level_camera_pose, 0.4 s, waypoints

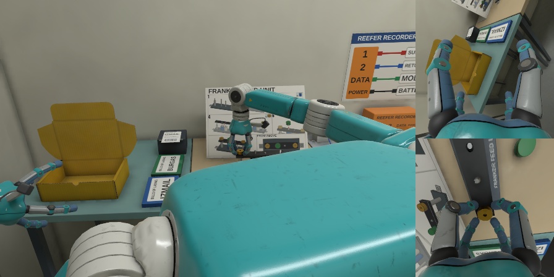R 108 452 931, 0 100 0, -82 0 -58, 35, tips 0 -24 123, 24 0 123, 0 24 123, -24 0 123. L -366 349 517, 38 37 85, 87 19 -46, 126, tips 0 73 123, 73 0 123, 0 -73 123, -73 0 123. Base. Camera 532, -1 40 92, 100 3 0
R527613483500600500418500442035t500500500i500500500m500500500r500500500 L409587379538537585587519454126t500500500i500500500m500500500r500500500 B500500500

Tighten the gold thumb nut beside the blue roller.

R527613483500600500495500400035t500501500r501500500
